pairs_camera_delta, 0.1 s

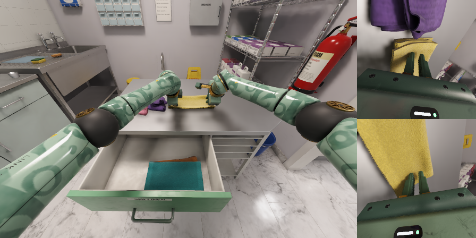R 166 -108 667, -5 17 98, 0 -99 17, 12. L -19 -104 667, 8 18 98, 1 -98 18, 12. Base. Head 0 40. Camera 1222, 0 -77 -64

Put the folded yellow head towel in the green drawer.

R: position x=-1 y=+1 z=+4 | L: position x=+0 y=+0 z=+3 rotation rx=+0.1 ry=+0.0 rz=+0.0 | base forward=+0 left=+0 turn_left=+0.0
